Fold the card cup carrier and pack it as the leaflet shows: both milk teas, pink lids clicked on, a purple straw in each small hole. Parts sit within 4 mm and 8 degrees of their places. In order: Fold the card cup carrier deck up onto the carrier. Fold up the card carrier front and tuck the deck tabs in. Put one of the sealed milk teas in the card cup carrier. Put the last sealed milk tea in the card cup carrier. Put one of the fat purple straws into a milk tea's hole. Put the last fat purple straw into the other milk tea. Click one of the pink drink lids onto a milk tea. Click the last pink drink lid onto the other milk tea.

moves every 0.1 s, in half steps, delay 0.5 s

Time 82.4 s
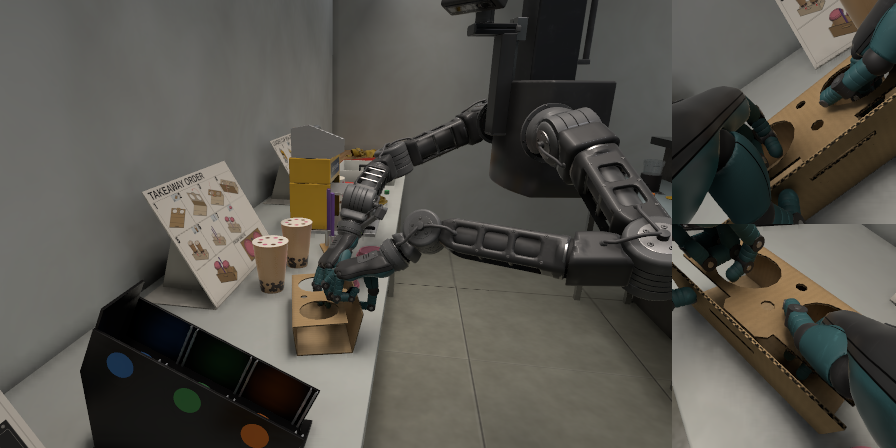C517 R508615481527594478415512449000t554605572i521603625m500587623r487604622e546557591 L506608453476597500597524497021t516481606i518433608m506457574r490460566e622564408

hold
Rr499492501
Rr499490502 Lt500500499
Rr499488504 Lt499506501i499493500
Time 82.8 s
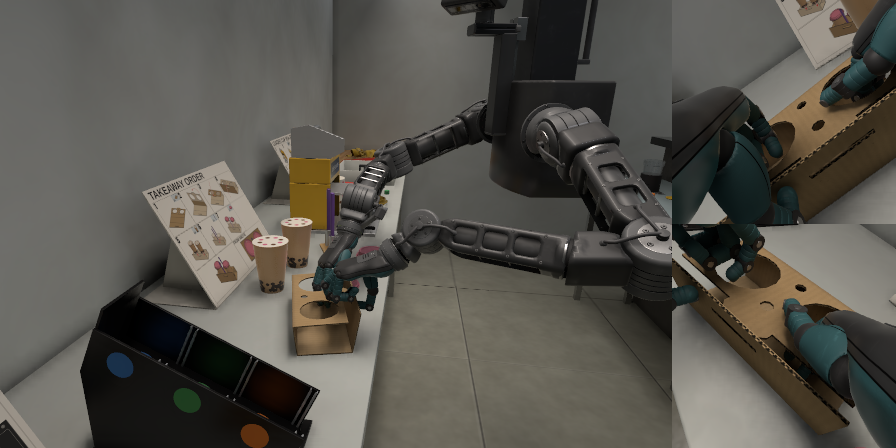C517 R508615481527594478415512449000t554605572i521603625m500587623r487603622e546557591 L506608452476597500597524497019t516479606i518433608m506457574r490460566e622564408

R512528508505502489500r498490504 L504504502501504498500t498511505i499491500
R514528509508502493500r498493504 L504506502500508496500t498512506i499492500
R514528507512502494500r498493504 L504506502500508491500t496509504
R514528507512502494500r497492504 L502506501500504487500t498505502
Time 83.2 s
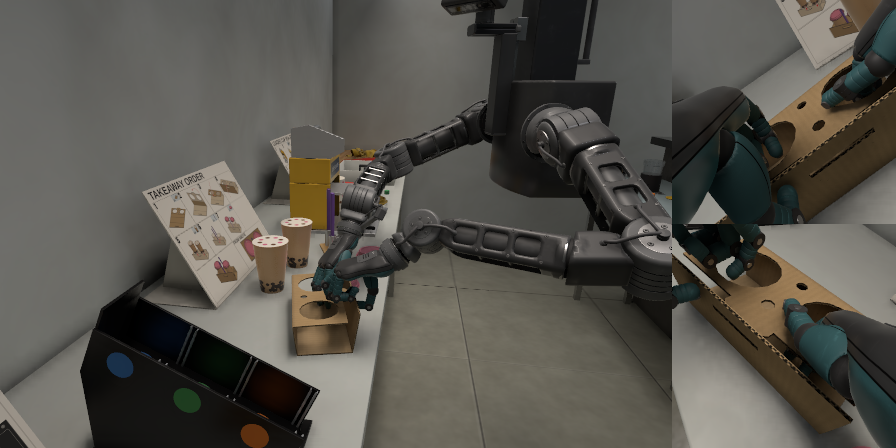C517 R508616481527594478415512449000t554605572i521603625m500588623r487604620e546557591 L506608452476597500597524497018t516478607i518433608m506457574r490460566e622564408

R513530506512502494500r497491504 L500506500499500484500
R513530506512502497500r497489503 L501508498500500482500t500499500
R513530506512502497500r496488502 L503510499499498478500t500498500
R513530506512502494500r496491501 L504510497499496475500t501497499
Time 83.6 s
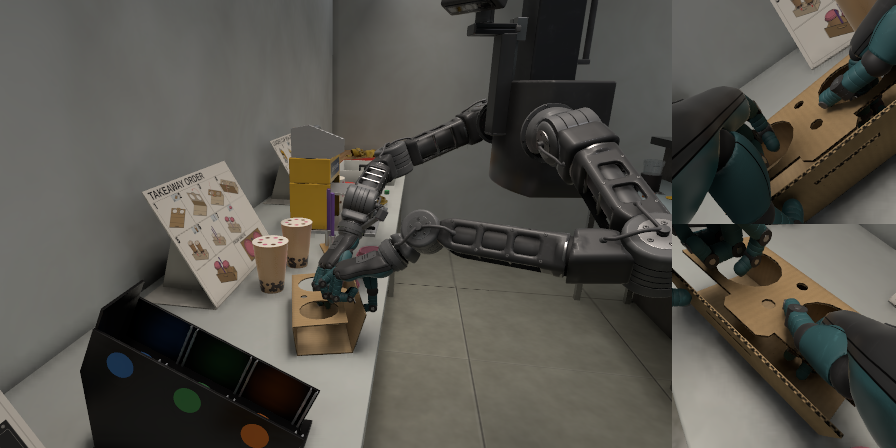C517 R508616481525595480415512449000t554605572i521603625m501587623r488604621e546557591 L506609452478597501597522493034t515489612i517425608m506457574r490460566e621562407

R509528509511502492500r496493500 L501508498499496478500t501497499
L502508501500500480500t500496499
Rr497491501 L504506502500500487500t500496499
Rr498489502
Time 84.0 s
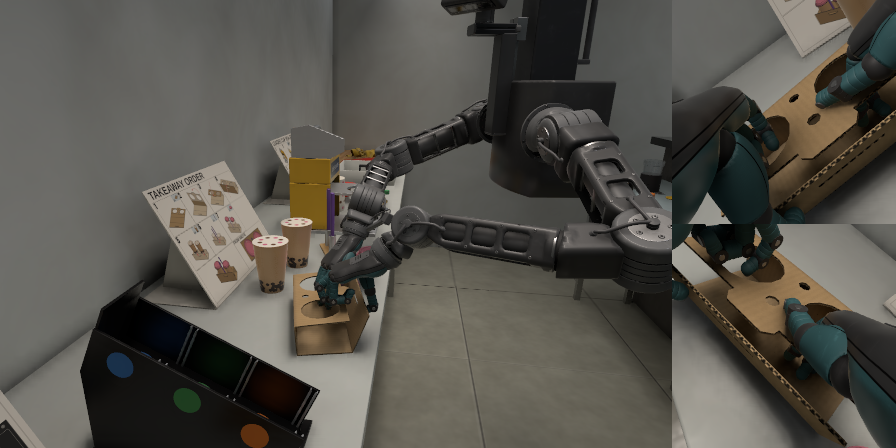C517 R509616481519597485414510451000t554606571i521603625m501587623r488604623e546555588 L506610452489599501599511492037t513492613i517424608m506457574r490460566e616560406

Lt500497499
hold
Li500505500
Lt500499500
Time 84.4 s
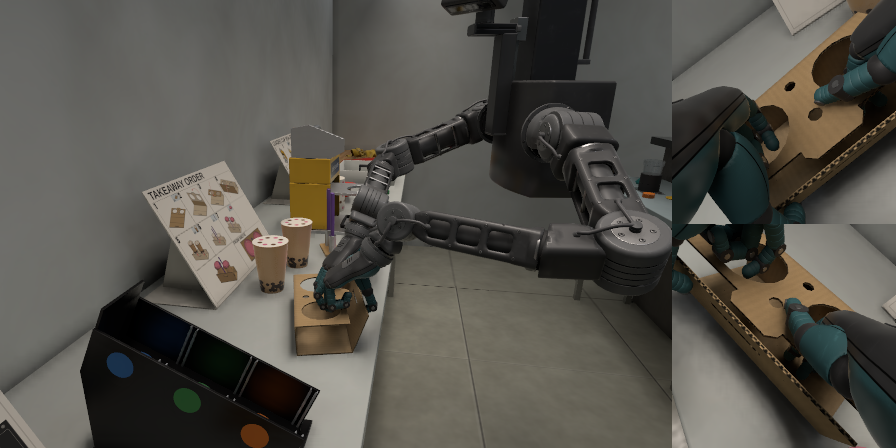C517 R509617480518598488413510451000t553606571i521603625m500588623r487605620e546555586 L507611451504600500600496494034t515490612i517424608m506457574r490460566e610562407

L502500501i500505500
R508524511507502490500 Lt500497499i500501499
L502498501t500488498i501507497m500500498r500500498
Lt501478494i502514493m500500497r500500497
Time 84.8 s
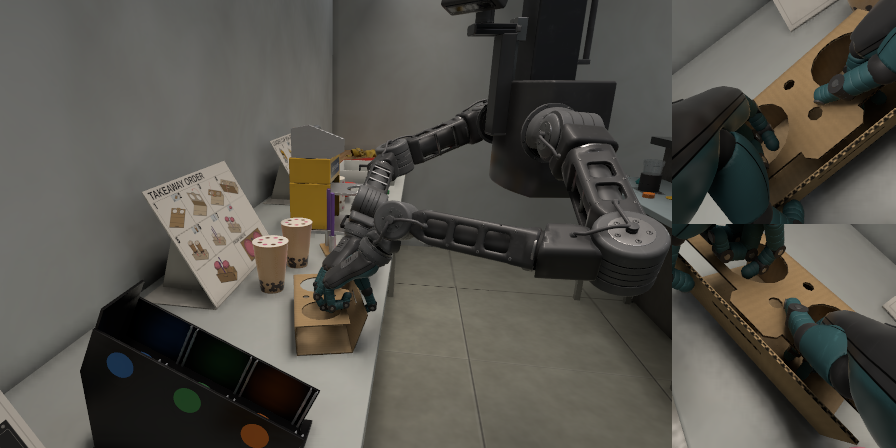C517 R509617480518598488414510451000t554606571i521603625m500588623r487605620e546555586 L506611451505600500600495494033t515488611i517424608m506457574r490460566e609562407

Lt503472491i504519490m500500497r500500497
Lt502478493i502514494m500500497r500500497
R511524510r502498502 Lt503483490i503514495m500500497r500500497
Rr503496503 Lt502488492i501510498m500500497
